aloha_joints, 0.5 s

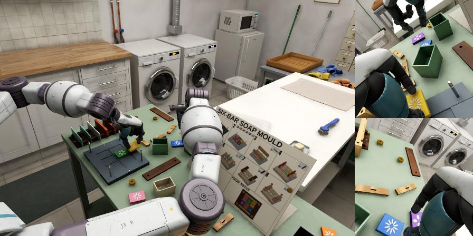R joints 126 39 -74 76 91 -67 -9, 930 -156 96, 0 0 -100, 70 71 0, 16, tips 21 33 153, 23 84 155, 9 54 93. L joints 134 34 -88 115 61 -80 72, 732 -22 70, 2 0 -100, -98 20 -2, 19, tips 21 -32 153, 23 -87 155, 9 -55 80. Torso joints 257. Base. Camera 116 -647 728, 72 46 -52, 56 -83 4
[2.330, 0.602, -1.529, 2.012, 1.072, -1.398, 1.248, 0.16, 0.021, -0.032, 0.153, 0.023, -0.087, 0.155, 0.009, -0.055, 0.080, 2.196, 0.672, -1.297, 1.327, 1.588, -1.178, -0.162, 0.13, 0.021, 0.033, 0.153, 0.023, 0.084, 0.155, 0.009, 0.054, 0.093, 0.257, 0.000, 0.000, 0.000]

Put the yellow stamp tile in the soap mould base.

[2.341, 0.585, -1.510, 2.120, 1.097, -1.444, 1.308, 0.03, 0.022, -0.043, 0.151, 0.024, -0.075, 0.152, 0.009, -0.055, 0.079, 2.197, 0.672, -1.297, 1.328, 1.587, -1.179, -0.161, 0.13, 0.021, 0.033, 0.153, 0.023, 0.084, 0.155, 0.009, 0.054, 0.093, 0.256, 0.000, 0.000, 0.000]
